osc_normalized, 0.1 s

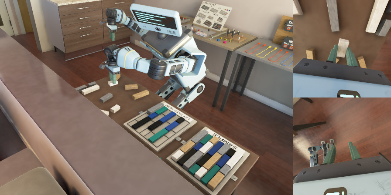R 364 -437 166, 0 1 -100, 0 -100 -1, 41. L 567 96 92, 0 0 -100, 14 -99 0, 27. Base. Camera 996 1269 842, -42 -70 -58, -88 47 6

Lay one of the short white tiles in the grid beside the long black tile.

[0.000, 0.000, 0.000, 0.000, 0.000, 0.000, 0.26, 0.010, 0.149, 0.002, 0.002, 0.005, 0.015, 0.65, 0.000, 0.000, 0.000]
